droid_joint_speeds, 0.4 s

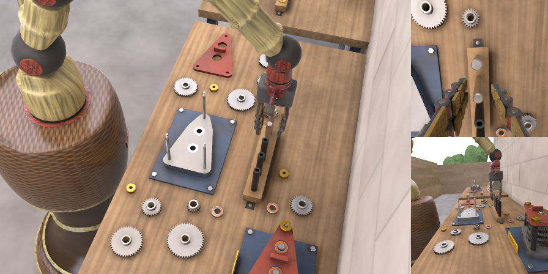R joints 10 22 25 90 1 42 -80, 615 -97 961, 0 1 -100, 94 -34 -1, 42. Torso joints 260. Camera 385 -898 2018, 4 59 -80, 100 -6 0

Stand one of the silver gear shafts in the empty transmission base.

[0.00, 0.01, 0.00, 0.00, 0.00, -0.01, 0.00, 0.68, 0.000]
